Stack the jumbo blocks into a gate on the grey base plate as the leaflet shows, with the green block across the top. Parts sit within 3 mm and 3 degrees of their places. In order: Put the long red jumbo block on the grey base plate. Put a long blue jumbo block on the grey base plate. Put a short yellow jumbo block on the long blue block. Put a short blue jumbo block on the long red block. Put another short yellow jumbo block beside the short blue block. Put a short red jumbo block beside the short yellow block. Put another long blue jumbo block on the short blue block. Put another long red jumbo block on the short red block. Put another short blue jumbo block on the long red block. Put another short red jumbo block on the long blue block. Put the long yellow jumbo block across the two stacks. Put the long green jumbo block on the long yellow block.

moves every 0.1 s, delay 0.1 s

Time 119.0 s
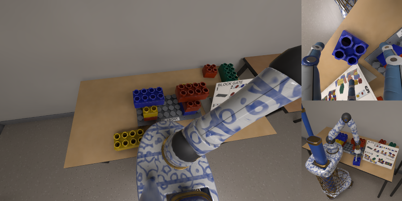C560 R602682309500600502465499594142t500418647i571541646m429540647e577544293 E492560

R500502499500499500500
hold
hold
R500508500499500500500t500503499i497498500m503499499
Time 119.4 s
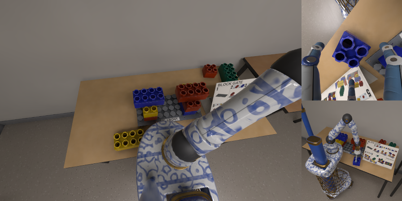C560 R602683308500600501465499593142t500418647i571541646m429541647e578544293 E492560

R500518500t500505499i495497500m504498499
R501526501499501500500
R501529500t500504500i496497500m504498500
R500527500t500504500i496497500m505497500
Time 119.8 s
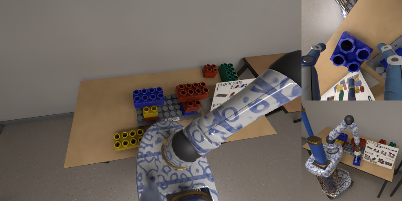C560 R602690308500600500465500594138t500423646i566538647m433538646e583549296 E492560

R499523500i496497500
R499517500t500503500i496498500m504497500
R500512499t500503500i496498500m504498500
Rt500503500i496498500m504498500
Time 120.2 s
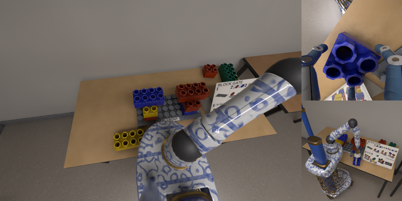C560 R602700308500600500465500594127t500427646i561535647m438535647e589557300 E492560

R500501500t500503500i496498500m504498500
Rt500503500i496498500m504498500
Rt500504500i496498500m504497500
Rt500504500i500501500m501500500
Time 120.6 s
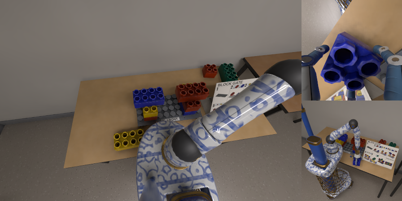C560 R602701308500600500465500594118t500432647i557533647m443533646e590558301 E492560

Rt500504500i500501500
Rt500503500m500501500
Rt500503500
Rt500503500
Rt500503500
